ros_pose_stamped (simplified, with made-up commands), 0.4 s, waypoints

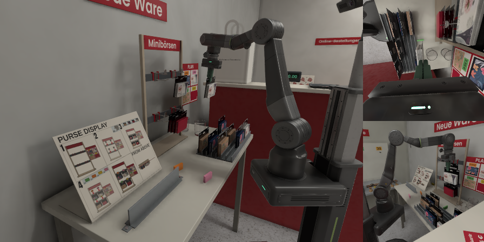R 342 -476 401, 10 -6 -99, 86 -50 11, 1. Base. Camera 534 813 524, -2 -96 -29, -100 2 1
pose: {position: {x: 0.3417, y: -0.4764, z: 0.4007}, orientation: {x: 0.865, y: 0.499, z: 0.027, w: 0.051}}
gripper: {position: 0.0011}
base: {forward: 0.0000, left: 0.0000, turn_left: 0.000}

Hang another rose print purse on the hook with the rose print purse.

pose: {position: {x: 0.4791, y: -0.4229, z: 0.4293}, orientation: {x: 0.862, y: 0.500, z: 0.043, w: 0.069}}
gripper: {position: 0.0000}
